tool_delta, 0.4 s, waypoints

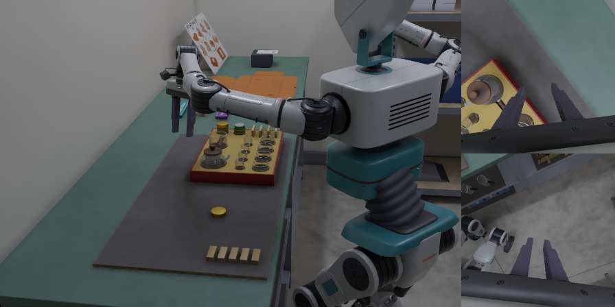R 511 619 1961, 0 100 0, 66 0 75, 24. L -187 675 1687, -11 99 -13, -77 0 64, 57. Base. Camera 802, -1 41 91, 100 3 0

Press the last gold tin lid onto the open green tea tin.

R500500500500500500500 L584453527513500428500 B500500500
